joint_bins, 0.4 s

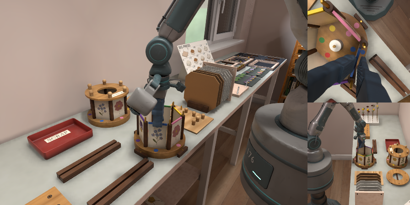R joints 13 29 121 -1 30 1, 474 -109 135, 0 -1 -100, 23 97 -1, 8. Torso joints 225. Base. Camera 530 488 496, -6 -90 -43, -100 6 2

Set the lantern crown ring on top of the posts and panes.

139 118 121 129 146 140 136 128 128 128 128
